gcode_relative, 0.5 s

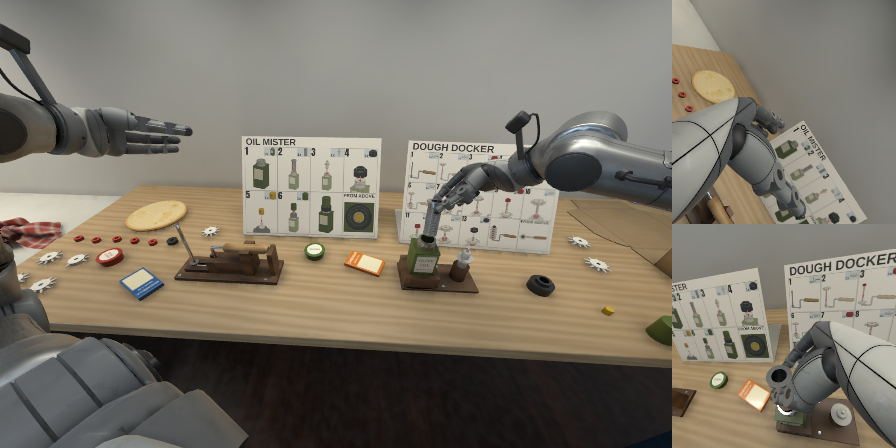R 620 90 213, -41 57 -72, 91 35 -23, 13, tips 15 31 134, 17 71 135, 7 49 68, -11 47 61. L 377 546 357, 91 -32 -24, -24 -92 32, 104, tips 9 10 133, 25 -112 135, 6 -113 135, -11 -113 131. Base. Camera 129 48 487, 69 42 -59, 52 -86 0

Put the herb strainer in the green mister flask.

T1 G91 G1 X1.3 Y1.4 Z-13.6 A0.0 B0.0 C0.0 S0.0
